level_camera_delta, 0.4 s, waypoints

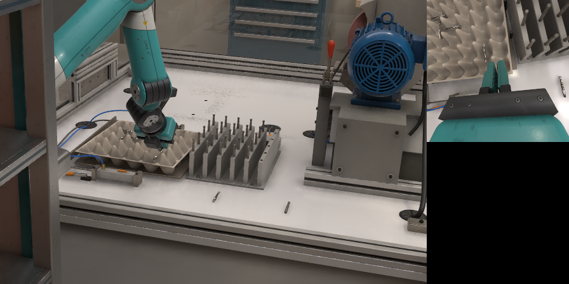R -100 654 1734, 21 67 71, 96 0 -29, 5. Camera 756, 2 35 94, 100 -5 0

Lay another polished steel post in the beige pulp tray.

R446503572500502500495
